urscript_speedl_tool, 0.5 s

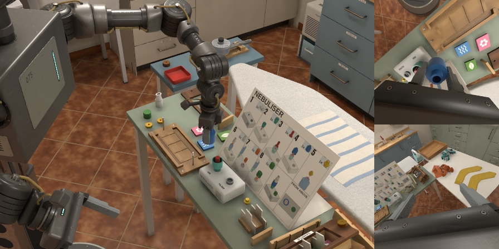R -161 742 532, 83 56 -1, -2 2 -100, 110. L 69 1058 1186, 0 100 0, 30 0 95, 45. Camera 1213, -1 65 76, 100 1 0

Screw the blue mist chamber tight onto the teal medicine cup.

speedl(in_tool([0.000, 0.001, 0.000, 0.00, 0.00, 0.00]), a=5) # right
rq_move(0) # right
speedl(in_tool([-0.079, -0.093, -0.001, 0.00, 0.00, -0.32]), a=5) # left
rq_move(175) # left
